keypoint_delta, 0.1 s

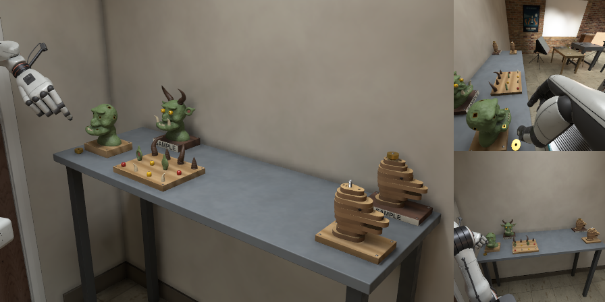R -576 483 1722, 49 84 22, 43 -1 -90, 34, tips 21 28 177, 22 105 178, 9 62 104, -14 57 93, -30 55 84. Base. Camera 1513, 0 35 94, 100 1 0

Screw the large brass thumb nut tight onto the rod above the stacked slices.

R513519533460524471450524481t500505500i500496500m500500501r500500501l501500501 B500500500
